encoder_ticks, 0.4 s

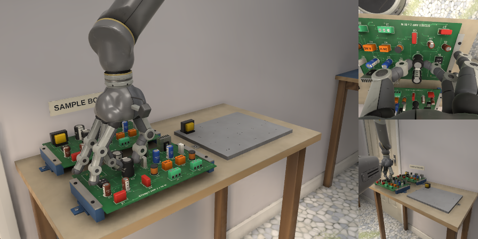R joints 1 50 7 89 -20 48 -54, 663 40 71, -1 0 -100, 64 77 -1, 24, tips 0 -26 176, 30 95 176, 0 22 178, -30 106 172. Torso joints 850. Base. Camera 395 658 404, 21 -92 -34, -98 -21 -2
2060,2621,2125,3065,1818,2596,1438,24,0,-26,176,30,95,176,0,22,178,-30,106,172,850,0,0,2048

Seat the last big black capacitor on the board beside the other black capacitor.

2060,2624,2125,3065,1819,2592,1439,10,0,-18,173,30,96,175,0,10,174,-30,108,171,850,0,0,2048
